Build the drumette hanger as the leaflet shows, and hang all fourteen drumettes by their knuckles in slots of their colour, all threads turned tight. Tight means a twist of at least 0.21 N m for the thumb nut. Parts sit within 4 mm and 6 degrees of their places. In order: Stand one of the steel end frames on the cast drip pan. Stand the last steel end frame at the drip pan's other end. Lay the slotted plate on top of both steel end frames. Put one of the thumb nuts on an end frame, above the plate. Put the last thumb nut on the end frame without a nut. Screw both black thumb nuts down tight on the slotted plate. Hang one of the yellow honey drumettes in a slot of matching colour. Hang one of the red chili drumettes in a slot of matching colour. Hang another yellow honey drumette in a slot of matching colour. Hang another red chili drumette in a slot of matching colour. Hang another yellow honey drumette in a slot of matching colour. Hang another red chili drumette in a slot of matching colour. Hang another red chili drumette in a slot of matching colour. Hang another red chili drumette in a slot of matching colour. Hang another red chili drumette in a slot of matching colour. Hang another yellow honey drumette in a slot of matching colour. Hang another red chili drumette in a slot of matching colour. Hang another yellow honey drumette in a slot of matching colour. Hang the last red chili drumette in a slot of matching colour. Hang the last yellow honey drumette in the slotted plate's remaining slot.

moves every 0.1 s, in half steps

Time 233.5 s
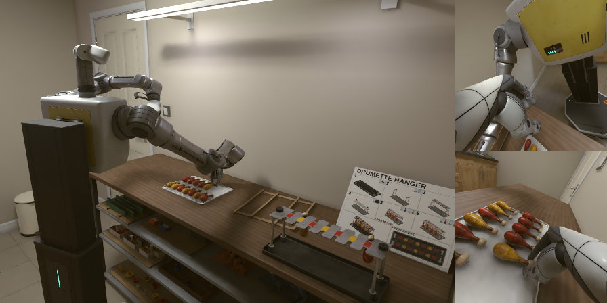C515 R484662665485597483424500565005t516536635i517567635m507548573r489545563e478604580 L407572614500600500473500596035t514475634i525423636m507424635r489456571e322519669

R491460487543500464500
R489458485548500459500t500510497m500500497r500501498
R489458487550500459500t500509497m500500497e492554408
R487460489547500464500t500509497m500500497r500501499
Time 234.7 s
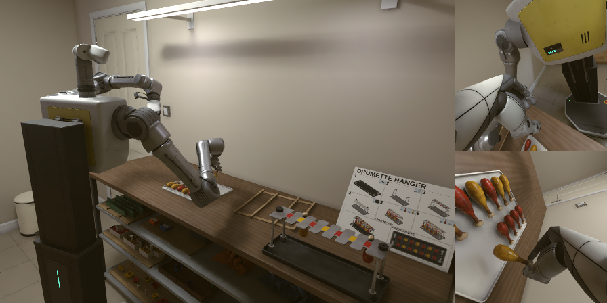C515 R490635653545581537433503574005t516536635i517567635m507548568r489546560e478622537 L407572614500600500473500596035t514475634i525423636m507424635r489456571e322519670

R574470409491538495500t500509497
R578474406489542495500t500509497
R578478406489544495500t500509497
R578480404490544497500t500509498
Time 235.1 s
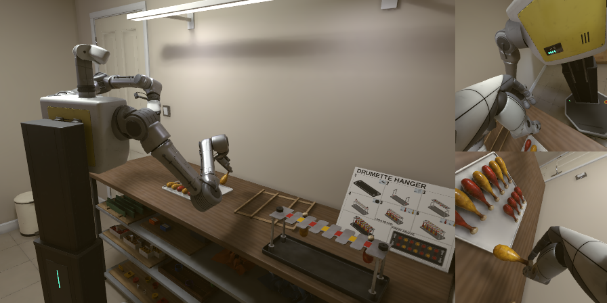C515 R506630634555582518457509590005t516536634i517567635m507548568r489546560e480621526 L407571613500600500473500596035t514475634i525423636m507424635r489456571e322519669

R578482404490546497500t500509498e501496464
R580482404491548495500t500509498e499498470
R580484404491550495500t500510497e500498474
R579488402491554495500t500510497
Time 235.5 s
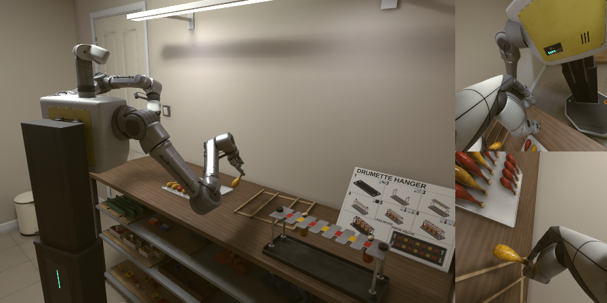C515 R523626613559581495488515598005t516536635i517567635m507548568r489546560e480621518 L407572614500600500473500596035t514475634i525423636m507424635r489456571e322519670

R577488402491556495500t500509497
R577492402491560495500t500509497
R577492402493562495500t500509497
R577494399495560492500t500509498
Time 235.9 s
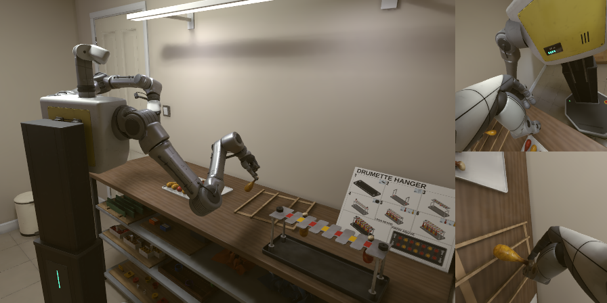C515 R539625592553578468529519594005t516536634i517567635m507548568r489546560e480620514 L407571614500600500473500596035t514475634i525423636m507424635r489456571e322519670

R577496397495558490500t500509498
R577498397495554490500t500509498
R577498399495550488500t500509497
R577498399495546488500t500509497
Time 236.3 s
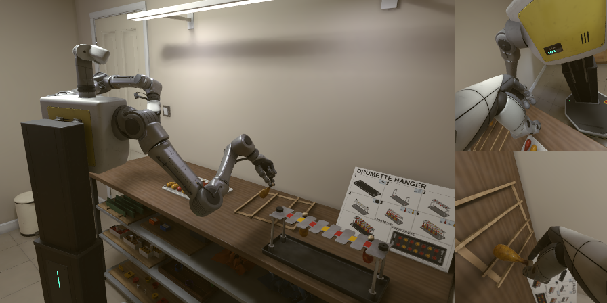C515 R555624570542575448563518576005t516536635i517567635m507548568r489546560e480619510 L407571614500600500473500596035t514475634i525423636m507424635r489456571e322519670

R579500396497540490500t500509497
R579500396497536490500t500509498
R579498396497534488500t500509498
R579498396495530488500t500509498
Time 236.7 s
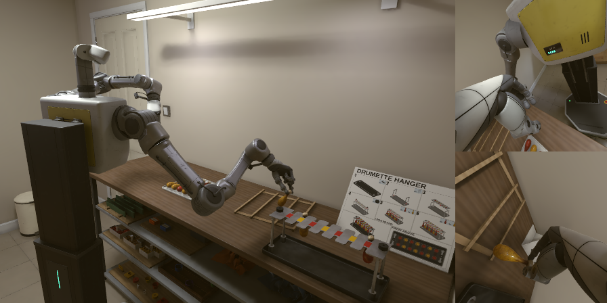C515 R571624548531571437582514556005t516536635i517567635m507548568r489546560e483615506 L407571614500600500473500596035t514475634i525423636m507424635r489456571e322519670

R579500396495528490500t500509497
R579500398497526490500t500509497
R579500396497526490500t499509497
R579498396497524490500t499509497
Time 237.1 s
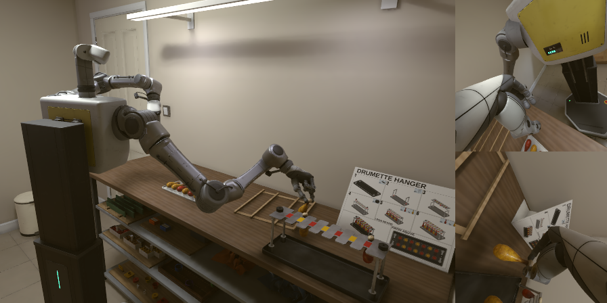C515 R587624527522568430592510538005t516536634i517567635m507548568r489546560e487610503 L407571614500600500473500596035t514475634i525423636m507424635r489456571e322519670

R577498395495524490500t499509498
R575500395495522490500t499509498
R572500393495522490500t499509498
R570498391497522490500t499510497
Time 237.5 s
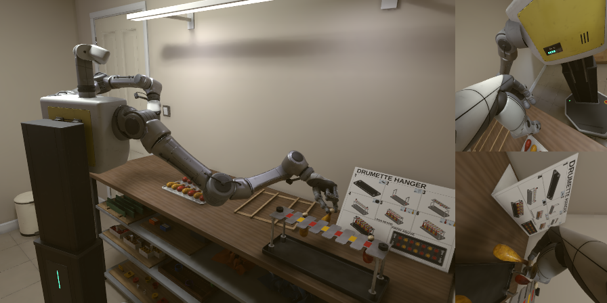C515 R603624505513565425597506522005t516536635i517567635m507548568r489546560e493602503 L407571614500600500473500596035t514475634i525423636m507424635r489456571e322519670

R566498389497520492500t499509497
R555500397495516492500t499509497
R540500408495514492500t499509497
R520502430497508494500t499509497
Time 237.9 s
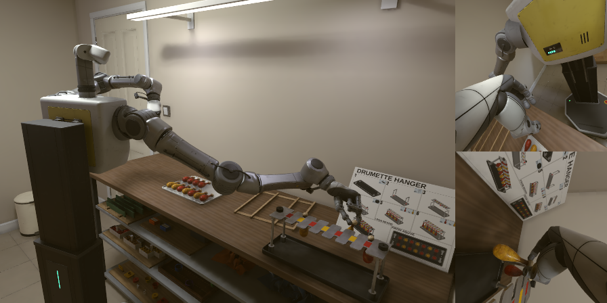C515 R615624484506562422600501509005t516536634i517567635m507548568r489546560e500592507 L407572614500600500473500596035t514475634i525423636m507424635r489456571e322519670

R501500450500504498500t499509497
R493500472500502498500t499509498
R495498488t499507498i501494498
Rt499505499i501496499m500500502r500500502
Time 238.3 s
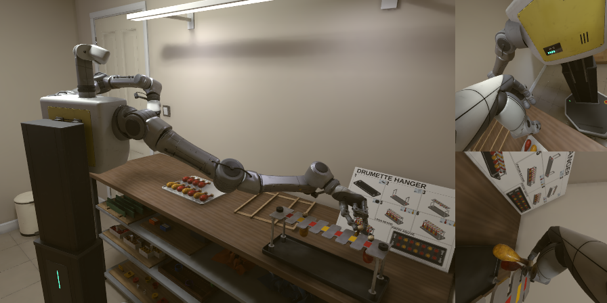C515 R615625477505562422600500506005t516536634i517567635m507548568r489546560e501590506 L407571613500600500473500596035t514475634i525423636m507424635r489456571e322519670

Rt499505499m500500503r500499503
Rt499505499m500499504r500499503
Rt499505499r500499502
R494496499t499505499m500500502r500500502
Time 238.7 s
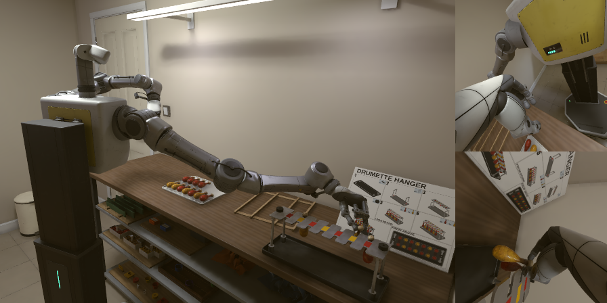C515 R616625477505562421600500507005t516536635i517567635m507547572r489545564e501590506 L407572614500600500473500596035t514475634i525423636m507424635r489456571e322519670

Rt499505499
Rt499505498m500500501r500500501
R494498501t499505498
Rt499505498
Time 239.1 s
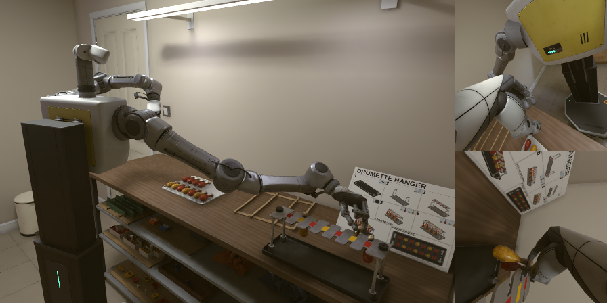C515 R615625478505562421600500507005t516536634i517567635m507547573r489545565e501591506 L407571614500600500473500596035t514475634i525423636m507424635r489456571e322519670

Rt499505499
R493496495t499505499
R487494487t499505499
R482496480t499505499
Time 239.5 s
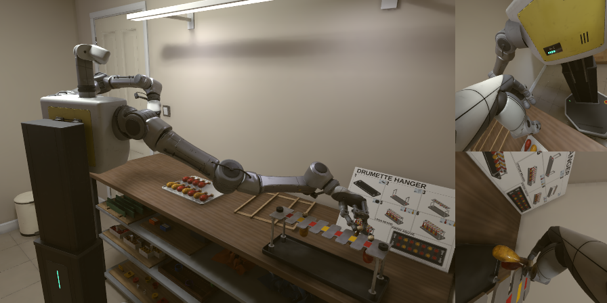C515 R614625477505562421600500507005t516536635i517567635m507547573r489545565e500591504 L407572614500600500473500596035t514475634i525423636m507424635r489456571e322519670

R480496478t499505499
R480498480t499505499
R481502486t499505499
R485504491t499503499i500498499
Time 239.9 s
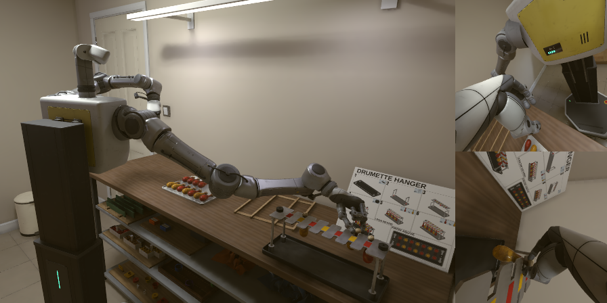C515 R612625473505562422600500507005t516536635i517567635m507547573r489545565e497594499 L407571613500600500473500596035t514475634i525423636m507424635r489456571e322519670

Rt500500499i500499500
R496498498t500499500i500501500
Rt500499500
Rt500499500i500501500
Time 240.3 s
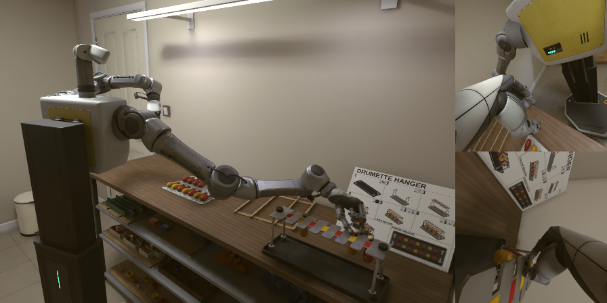C515 R610626473505562421600500507007t516534635i517568635m507547573r489545565e496594498 L407572614500600500473500596035t514475634i525423636m507424635r489456571e322519670

Rt500499500i500502500
Rt499495500i500506500
Rt499494500i499508500m500500502r500499503
Ri499508500r500499504
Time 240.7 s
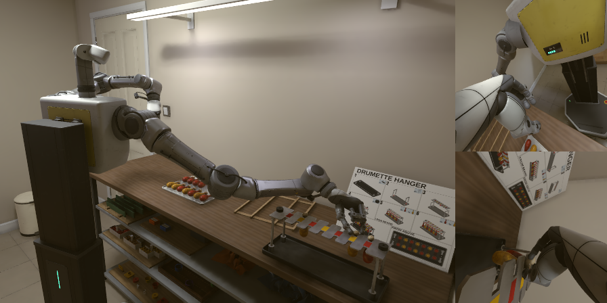C515 R610626472505562421600500507014t515530635i517573635m507547573r489545566e496594498 L407572614500600500473500596035t514475634i525423636m507424635r489456571e322519670

Rt500498500i499506500m500500502r500499505
Ri500501500m500500502
Ri500498500m500500502
Ri500497500m500500502r500500501
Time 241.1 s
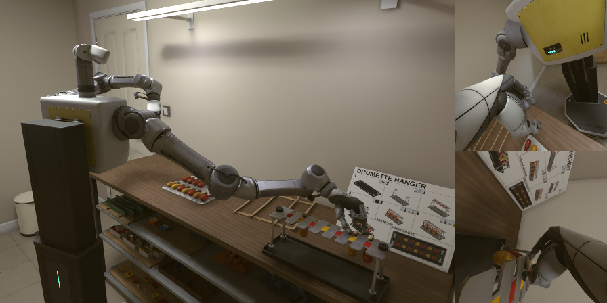C515 R611626472505562422600500507018t515528635i516577635m507547576r489544571e496594498 L407571614500600500473500596035t514475634i525423636m507424635r489456571e322519670

Ri500497500m500500502
Ri500497500m500500502
R496488500i500498500m500500502
R494470503500498502500m500500502
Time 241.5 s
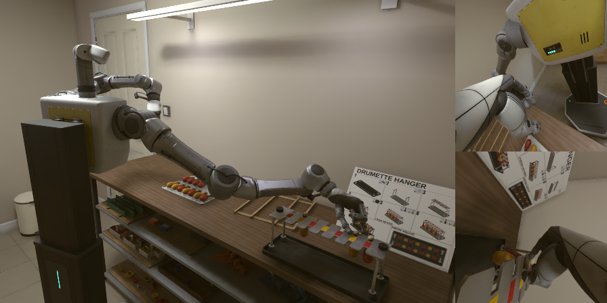C515 R611625473505562421600500507016t515528635i516574635m507547579r489544571e496594498 L407572614500600500473500596035t514475634i525423636m507424635r489456571e322519670

R485458515498494502500
R469464535497486506500
R451476559495478509500e470522463
R435482580493468513500
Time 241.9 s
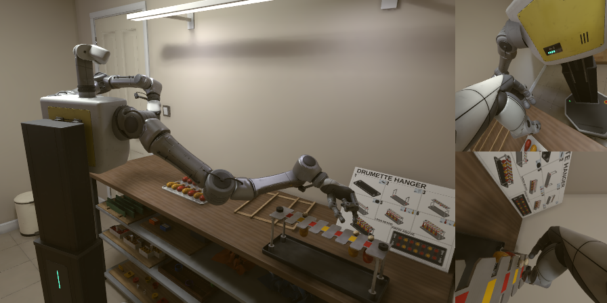C515 R604618482512560421598505519016t515528635i516574635m507547580r489544571e493596492 L407572614500600500473500596035t514475634i525423636m507424635r489456571e322519670

R424488595491462515500
R419490604494458517500
R417494606495458516500
R417498604495456514500
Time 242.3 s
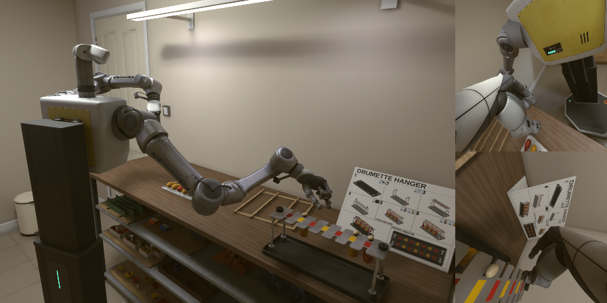C515 R589617504530558424587516547016t515528635i516574635m507547580r489544571e484603484 L407572614500600500473500596035t514475634i525423636m507424635r489456571e322519670

R419500602497456514500
R417502602499456516500e482506482
R417504604501454516500e487502485
R417506602503454516500e489504489
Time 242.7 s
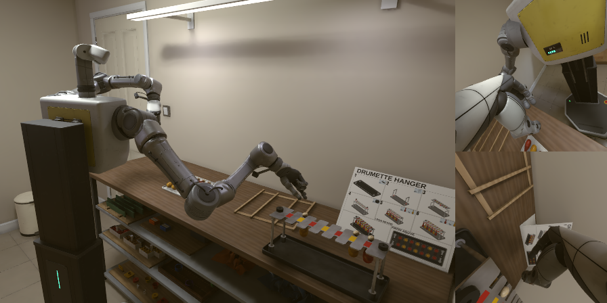C515 R574618525547561436566524571016t515528635i516574635m507547580r489544571e479605479 L407571614500600500473500596035t514475634i525423636m507424635r489456571e322519670

R419508602505454516500e491504495
R419512600508454517500
R419514598508454519500
R417518598510454521500
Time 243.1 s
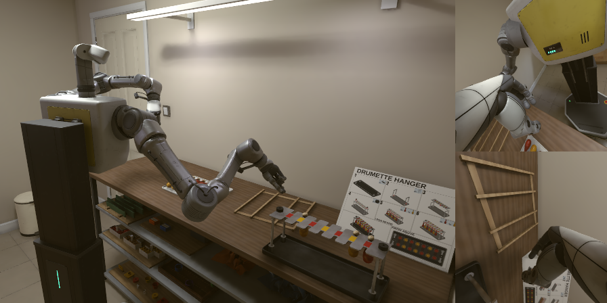C515 R560620544557568453540527587016t515528635i516574635m507547580r489544571e477605478 L407572614500600500473500596035t514475634i525423636m507424635r489456571e322519670

R418522596512454525500
R418526594513454527500
R418528592511456531500
R418532592511460535500
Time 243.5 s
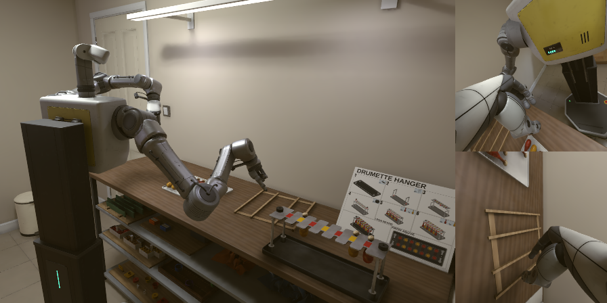C515 R542627567553582479502524597016t515528635i516574635m507547580r489544571e478605480 L407571614500600500473500596035t514475634i525423636m507424635r489456571e322519670

R418532590509462537500e524506542
R416534588506462540500e527508552
R414532588504464540500e530508562
R414530588500466542500e531506571
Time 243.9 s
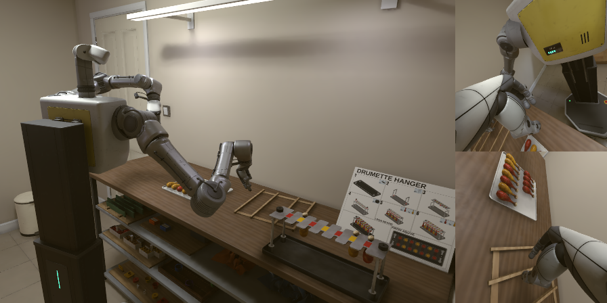C515 R526634584536593491475518595016t515528635i516574635m507547580r489544571e483607489 L407571614500600500473500596035t514475634i525423636m507424635r489456571e322519670

R414530588498468542500e530508582
R412530588494468541500e527510592
R410530589492468541500e521514600
R410530589490468539500e516516609
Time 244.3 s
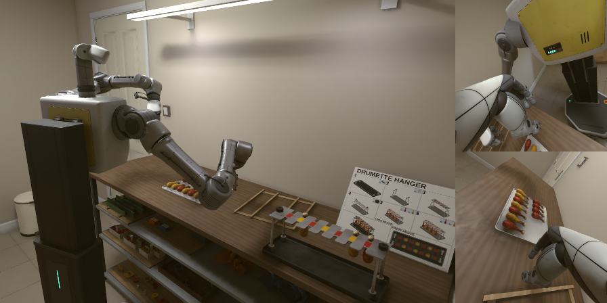C515 R506642604507599492447511584016t515528635i516574635m507547580r489544571e489609507 L407572614500600500473500596035t514475634i525423636m507424635r489456571e322519670

R410530587489470537500e509516616
R411532584487470535500e499516619
R417532576487472531500
R430532565490476525500
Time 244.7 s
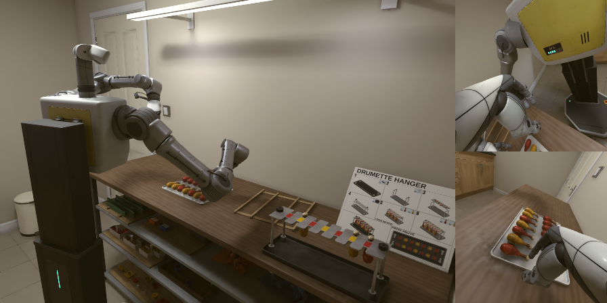C515 R488650621486597481429503570016t515528635i516574635m507547580r489544571e490612530 L407572614500600500473500596035t514475634i525423636m507424635r489456571e322519670

R446532549492482519500
R465530529495488512500
R479522514499494506500
R490510505500498502500
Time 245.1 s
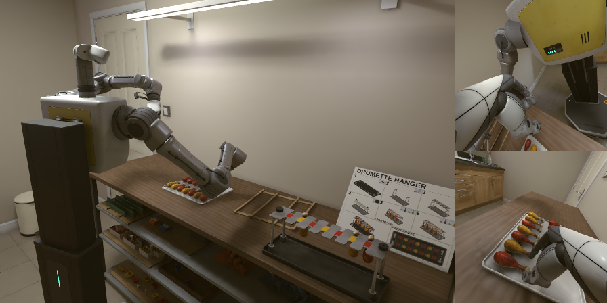C515 R481655627480595477424500565016t515528635i516574635m507547580r489544571e487613542 L407572614500600500473500596035t514475634i525423636m507424635r489456571e322519670

hold
hold
R498498498
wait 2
R500498498
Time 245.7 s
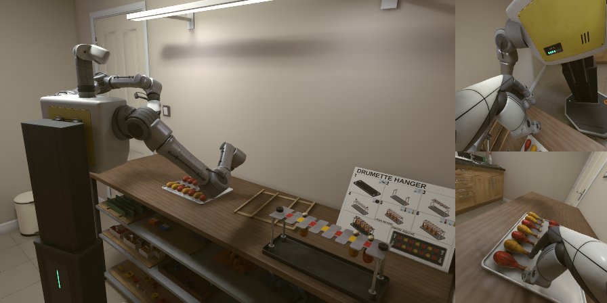C515 R481656627480595477424499565016t515528635i516574635m507547580r489544571e487614542 L407572614500600500473500596035t514475634i525423636m507424635r489456571e322519670

hold
R500498498
hold
hold
R496514500
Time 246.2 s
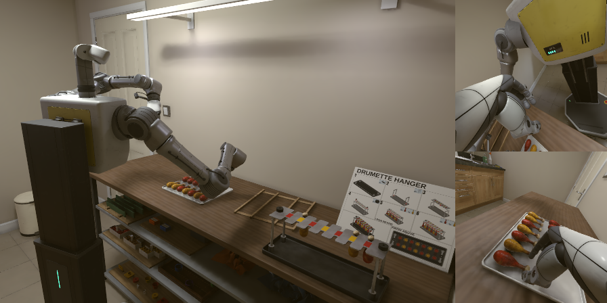C515 R482656627480595477424499565016t515528635i516574635m507547580r489544571e487613542 L407571614500600500473500596035t514475634i525423636m507424635r489456571e322519670

R496532500t501503500i500499500
R496538500t501506500i500495500
R496532500500500498500t501506500
R496518500t501506500i500495500
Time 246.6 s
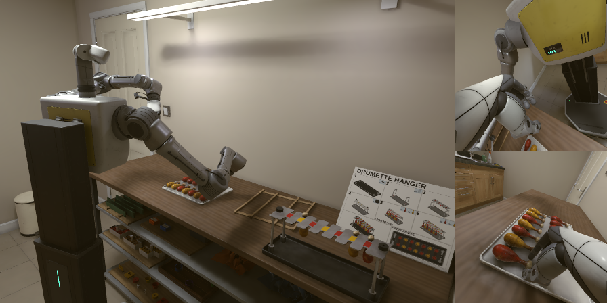C515 R482663627480595477424500565010t516533635i517571635m507547580r489544571e485615543 L407572614500600500473500596035t514475634i525423636m507424635r489456571e322519670

Rt501505500i500495500
Rt501505500i500495500
Rt500504499i500497499
Rt501508497i501493497m500500498r500500497
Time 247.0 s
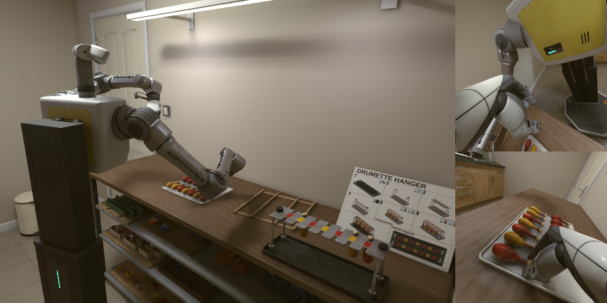C515 R482663627480595477424500565006t516535635i516568636m507547580r489544571e485615543 L407571614500600500473500596035t514475634i525423636m507424635r489456571e322519670

Rt501509496i502492497m500500496
Rt501510497i501491498r500500497
Rt501510497m500500497r500500497
Rt501509498m500500497r500500497
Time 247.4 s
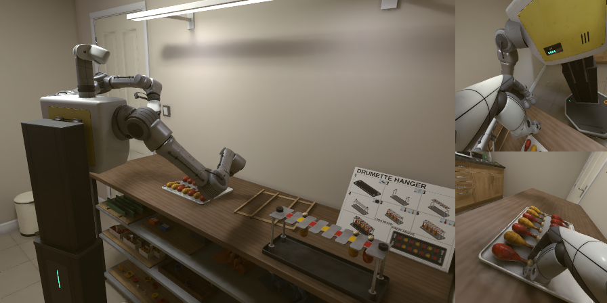C515 R482664627480595477424500565005t516536634i516567635m507547576r489544567e485615543 L407572614500600500473500596035t514475634i525423636m507424635r489456571e322519670

Rt500509498m500500497r500500497
R498496498t500509498m500500497r500501497
R496490496509500493500t500509498m500500497r500501497
R493480495520500482500t500509497m500500497r500501497
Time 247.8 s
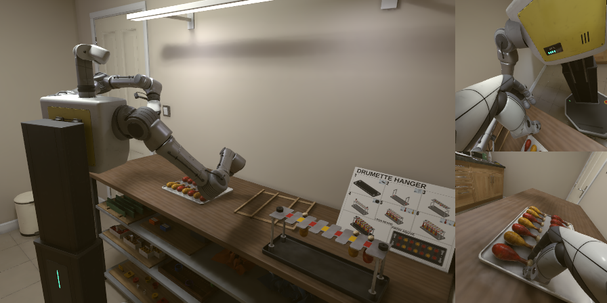C515 R482663627482596479424500565005t516536634i516567636m507547572r489545563e485616542 L407572614500600500473500596035t514475634i525423636m507424635r489456571e322519670

R491470489533500471500t500509497m500500497r500501497
R489462487543500464500t500509497m500501497
R489458487549500461500t500509498r500501499e474524418
R489460489549500461500t500509498e467528421
